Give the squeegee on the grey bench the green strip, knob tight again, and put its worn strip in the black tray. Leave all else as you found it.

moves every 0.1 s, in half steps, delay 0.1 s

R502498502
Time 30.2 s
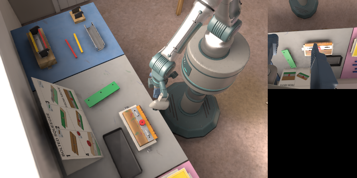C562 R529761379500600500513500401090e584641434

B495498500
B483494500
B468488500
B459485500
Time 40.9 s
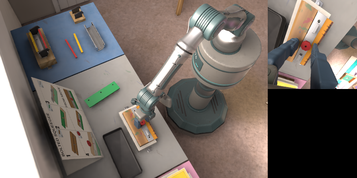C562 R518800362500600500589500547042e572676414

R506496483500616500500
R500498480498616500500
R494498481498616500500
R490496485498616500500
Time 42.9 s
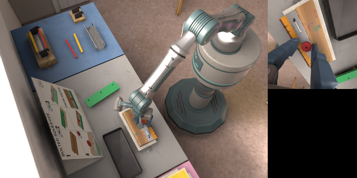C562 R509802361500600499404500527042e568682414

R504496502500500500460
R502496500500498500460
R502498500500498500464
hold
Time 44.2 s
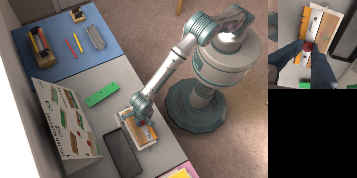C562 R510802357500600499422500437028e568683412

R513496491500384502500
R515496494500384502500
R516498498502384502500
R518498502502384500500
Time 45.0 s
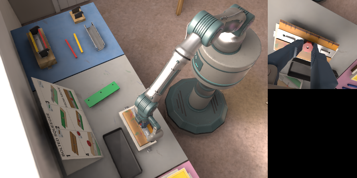C562 R516802357500600499572500431028e571680411

R510498515500384500500
R508498517500384500500
R506498517500384500500
R502498518500384500500
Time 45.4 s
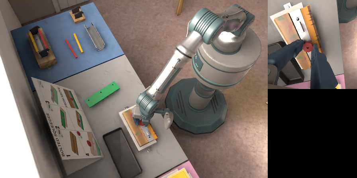C562 R517802360500600500600500508028e571678413

R498498518500384500500
R494498515500384502500
R492498513500384502500
R488498513500384502500
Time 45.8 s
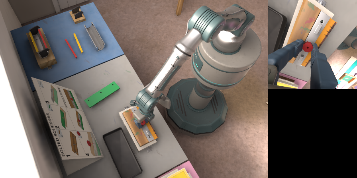C562 R516802362500600500561500580028e571678414

R487498509500384500500
R487498507500384502500
R486498502498384502500
R488498499498392502500
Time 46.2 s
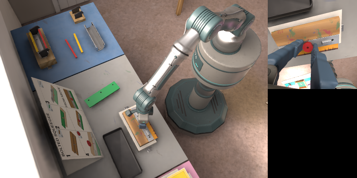C562 R513802363500600500481500598028e569679415

R492498499498430502500
hold
R500498502498496502500
hold
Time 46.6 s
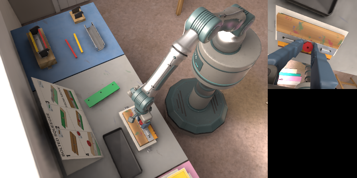C562 R512802363500600500452500587028e569679414

R500498502498500500514
hold
hold
hold
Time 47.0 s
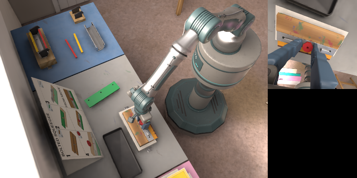C562 R512802363500600500451500587042e568680414

R504494502498504502500
R503492508500524500500
R505490513500550500500
R511490511500580500500
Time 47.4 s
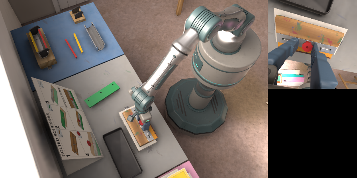C562 R512801364500600500467500595042e569678415

R519490506500602500500
R522492501500614500500
R521494496498616500500
R519496492498616500500
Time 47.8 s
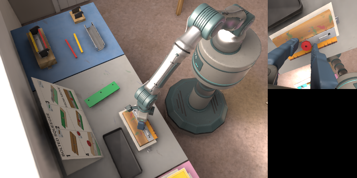C562 R516800364499600499544501590042e571676416

R517498490500616498500
R514498485500616498500
R512498483498616498500
R508496483498616500500
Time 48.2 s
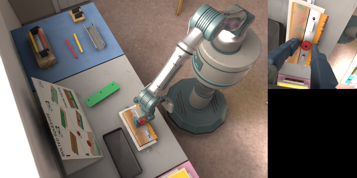C562 R518800361500600500596500527042e572676414

R502496482500618500500
R498496482500616500500
R494498483498616500500
R489496487498616500500
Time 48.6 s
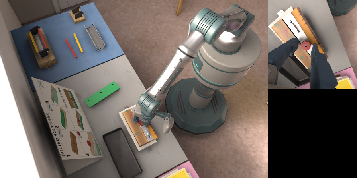C562 R518800357500600500584500446042e572678412

R485496488498616500500
R483498492498616500500
R482498496500616500500
R482496500500616500500
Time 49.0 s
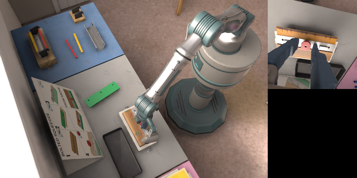C562 R514800355500600500516500401042e570682411

R481496504498616500500
R483496508498616500500
R484496512500616500500
R486498516500616500500
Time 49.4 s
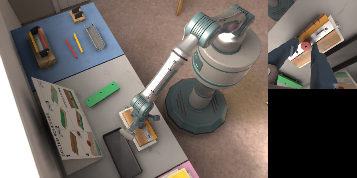C562 R510800356501600499436500423042e568683411

R490498519500616502500
R493500521500616500500
R498502520500612500500
R504506519500592500500
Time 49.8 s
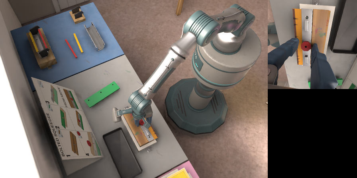C562 R508801359500600499400500495042e567682413

R509504513500568500500
R509500507500536500500
R508498503502512500460
R506498501502502500460
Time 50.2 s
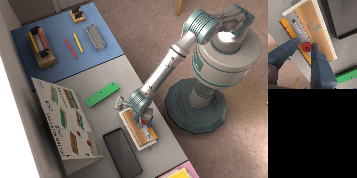C562 R510802361500600499404500527042e568681414

R504498500500500500460
R502498502500500500471
hold
hold
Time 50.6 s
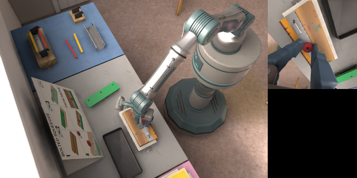C562 R510802361499600500404499527028e568682413

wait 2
R500498496500452500500
R501498490500406500500
R504498486500384500500
R506498487500384500500
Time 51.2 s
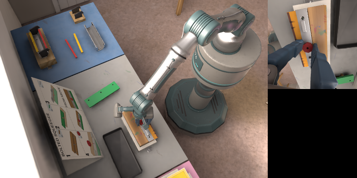C562 R510802359500600500403499474028e568682413

R510498487500384500500
R511498489500384500500
R515498494500382500500
R517498496500384500500
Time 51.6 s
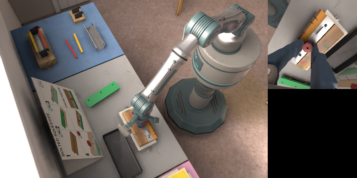C562 R512802356500600499455499411028e569683411

R516498498500384500500
R518498502500384502500
R517498506500384502500
R515498508500384500500
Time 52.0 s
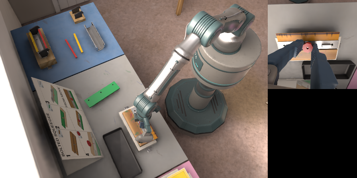C562 R515802356499600499537499407028e570681411

R515498512502384500500
R513498514502384500500
R510498515500382500500
R506498517500382500500
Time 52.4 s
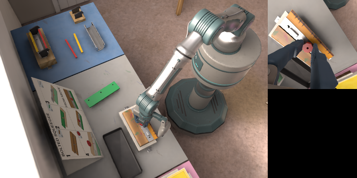C562 R517802358500600500594500466028e571679412

R502498518500384500500
R500498518500384500500
R496498518500384502500
R494498515500384502500
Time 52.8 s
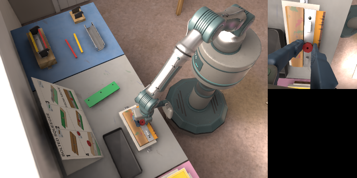C562 R517802361500600500588500548028e571678414

R490498513500384500500
R489498511500384500500
R487498509500384502500
R487498505498384502500
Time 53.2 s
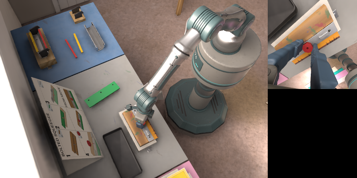C562 R514802363500600500522500597028e570678415

R486498500498384502500
R488498499498392502500
R492498499498430502500
hold
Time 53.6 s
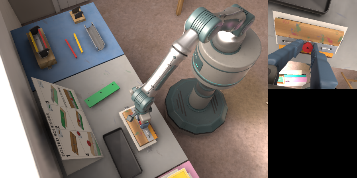C562 R512802363500600501453500588028e568680414

hold
hold
R500498502498500500514
hold
hold
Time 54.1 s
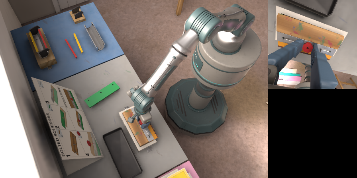C562 R512802363500600501451500587028e568680414

hold
hold
hold
R504494504500514502500
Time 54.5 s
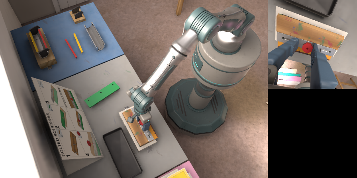C562 R511802363500600500451500587042e568680415

R505492513500536500500
R510490515498564500500
R517488512498592500500
R522490503500610500500
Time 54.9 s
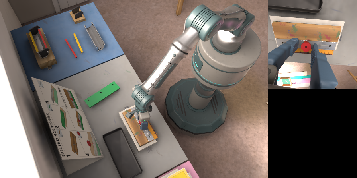C562 R513801365500600499492501600042e569677416

R523492497500616498500
R521498494500618498500
R519498492500616498500
R516498488500616500500
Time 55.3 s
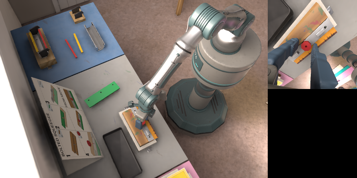C562 R517800363500600500570500572042e571676415

R512496483500616500500
R508496483498616500500
R504496482498616498500
R500498482498616498500
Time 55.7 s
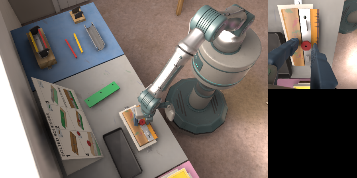C562 R518800360500600500600500496042e572677413

R496498481500616500500
R494496485500616500500
R489496487498616500500
R485498490498616500500
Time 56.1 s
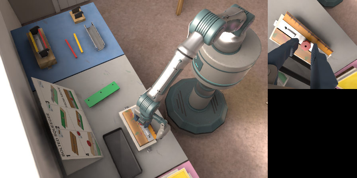C562 R517800356500600500563500423042e572680411

R481496494500616500500
R480496498500616500500
R482498502500616502500
R483498506500616502500
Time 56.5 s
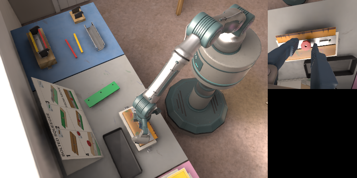C562 R512800355500600500484500401042e569683411

R485496510498616500500
R484496514498616500500
R486496518500616500500
R492498519500616500500
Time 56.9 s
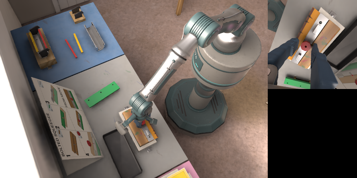C562 R509800357500600499416500446042e568683412

R498502520500616500500
R502504520500604500500
R506506517500582500500
R507502511500552500500
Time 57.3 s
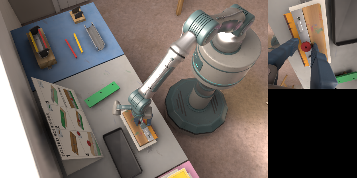C562 R509801360500600499401500517042e567682414

R507500505502522500500
R506498501502504500460
R506498501500500500460
R504496502500500500460
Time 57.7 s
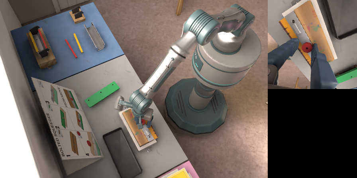C562 R510802360500600500404500527029e567682413

R502496504500498500471
hold
hold
R502496504500500500500
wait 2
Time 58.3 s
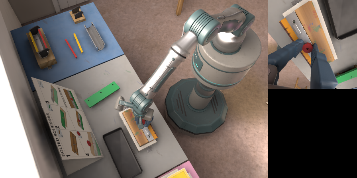C562 R510802360500600500404500527028e568681413

R500496496500454500500
R501496490500406500500
R504496486500384500500
R508496487500384500500
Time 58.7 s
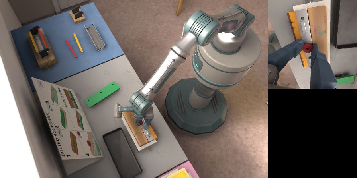C562 R510802359500600500403500474028e568683412

R509496489500384500500
R511496491500382500500
R515496494500382500500
R517496496500384502500
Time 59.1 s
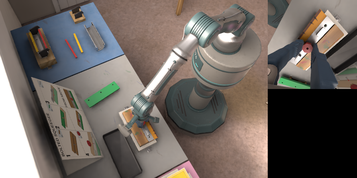C562 R512802356500600500456500410028e569683411

R516496500500384502500
R518496504500384500500
R517496508502384500500
R515496510500384500500
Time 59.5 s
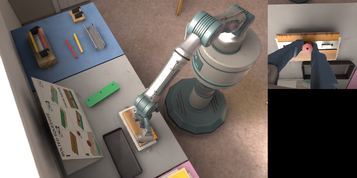C562 R515802356500600499537500407028e570681411

R513496512500384500500
R511496513500384500500
R508496515500384500500
R506496517500384500500
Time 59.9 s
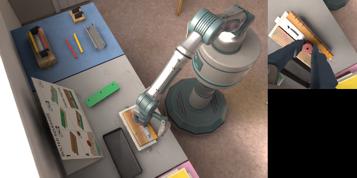C562 R517802359500600500594500466028e571679412

R502496518500384500500
R500496518500384500500
R496496516500384500500
R494496515500384500500
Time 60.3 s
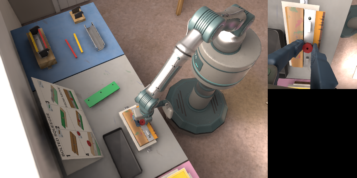C562 R517802362500600500588500548028e571678414

R490496513500384502500
R489496511498384502500
R487496507498384502500
R486496502500384502500
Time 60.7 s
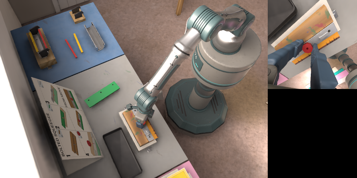C562 R514802363500600500523500597028e570678415

R486496498500384502500
R488496497498390502500
R492496499498430502500
R498496502498474502500
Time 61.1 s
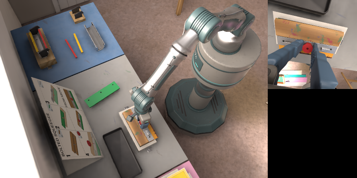C562 R511802363500600500453500588028e568680414

hold
R502496502
R502496502498500500514
hold
hold
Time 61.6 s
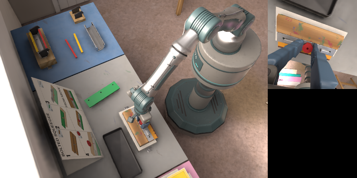C562 R511802363500600500452500588029e568679415

hold
R502496502500504500500
R505496509500524500500
R508492515500548500500
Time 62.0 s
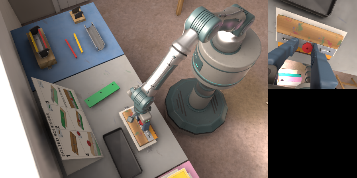C562 R511801363500600500458500591042e568679415

R514488516500580500500
R517488508500602500500
R522492501498614500500
R521496494498616500500
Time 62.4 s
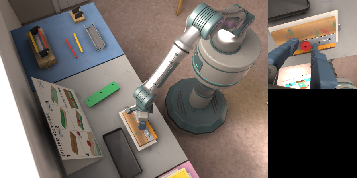C562 R514800365499600499524501597042e570676416

R521498492500616498500
R518496488500616498500
R514496485498616498500
R510496485498616500500
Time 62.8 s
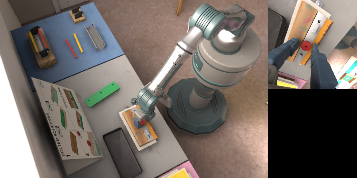C562 R518800362500600500588500547042e572676414

R506498483500616500500
R504498482500616498500
R498498482498616498500
R494496483498616500500
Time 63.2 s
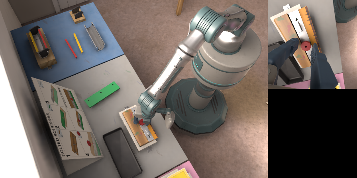C562 R518800358500600500594500465042e572678412

R490496485500616500500
R487496488500616500500
R483498492498618500500
R482496496498618502500
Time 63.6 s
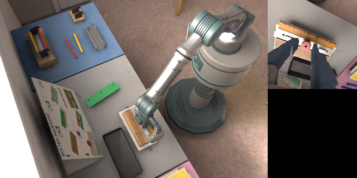C562 R515800355500600500536500407042e571681411

R482496500500616502500
R481496504500614500500
R481498508498616500500
R484498512498616500500
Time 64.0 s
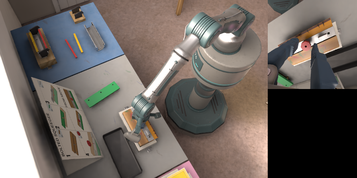C562 R511800355500600500454500411042e569683411

R488496517500616500500
R490496519500616500500
R493500521500616500500
R497504522500612500500
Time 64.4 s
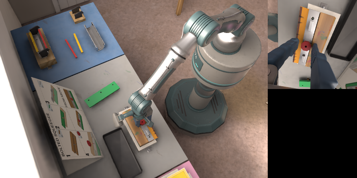C562 R508800358500600499403500475042e567682413

R504506519502592500500
R507504511502568500500
R509500505500536500500
R508498503500512500460
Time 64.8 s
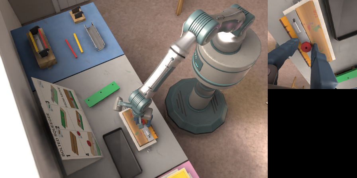C562 R509802361500600500404500526042e567682414

R506498503500502500460
R504498502500500500460
R502496502500498500465
hold
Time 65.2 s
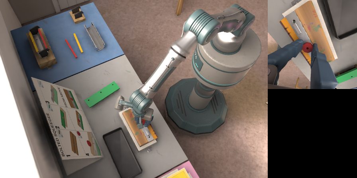C562 R510802361500600500404500527028e568681414

hold
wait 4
R500496496500454500500
R501496490500406500500
R504496486500384500500
